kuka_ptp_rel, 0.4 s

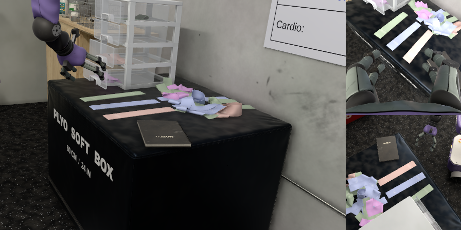R joints -25 38 9 141 138 45 -108, 355 357 774, 17 75 -64, 98 -6 19, 96, tips 18 -58 147, 18 54 147, -18 54 147, -18 -54 147. Torso joints 442. Camera 838 -770 1068, -15 93 -33, 98 19 10

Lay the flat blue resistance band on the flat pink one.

PTP_REL {A1 -16.25, A2 2.35, A3 -2.85, A4 -4.16, A5 22.42, A6 -2.78, A7 5.08}
GRIP(68.5)
SET_thumb({thumb_x 0.0, thumb_y 10.2, thumb_z -0.1})
SET_index({index_x 0.0, index_y -14.8, index_z -0.2})
SET_middle({middle_x 0.0, middle_y -14.8, middle_z -0.2})
SET_ring({ring_x 0.0, ring_y 14.8, ring_z -0.2})
